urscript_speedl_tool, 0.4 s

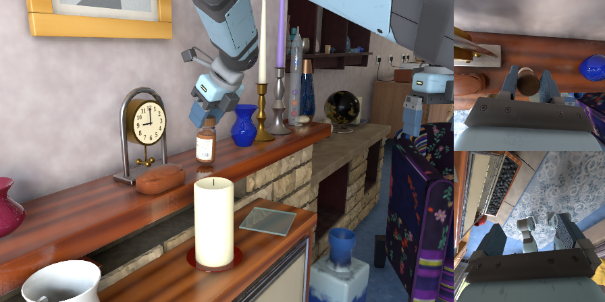R 405 150 708, 0 100 0, 99 0 15, 94. L -49 149 817, -42 82 40, 69 0 72, 39. Camera 401, 0 27 96, 100 0 0

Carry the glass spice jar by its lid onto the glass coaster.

speedl(in_tool([0.000, 0.000, 0.000, 0.00, 0.00, 0.00]), a=5) # right
rq_move(0) # right
speedl(in_tool([-0.005, 0.000, -0.019, 0.00, 0.00, 0.00]), a=5) # left
rq_move(152) # left
